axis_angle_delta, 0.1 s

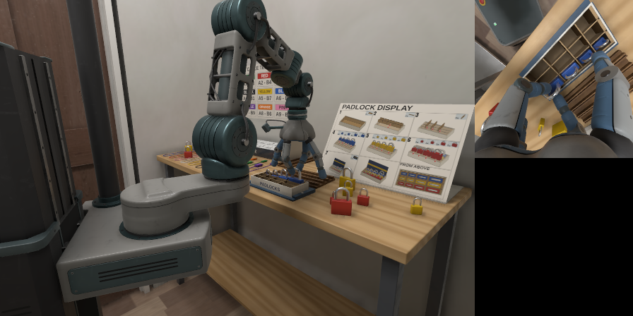R 494 185 898, 0 0 -100, 92 40 0, 12, tips 0 -20 157, 97 0 156, 0 11 156, -97 0 156. Base. Camera 90 -571 1146, 26 94 -24, 96 -27 -4

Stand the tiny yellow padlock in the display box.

position: 0.0 0.0 0.0; gripper: 1.2; index: 0.0 0.0 0.0; middle: 0.0 0.0 0.1; ring: -0.1 0.0 0.0
base: 0.0 0.0 0.0
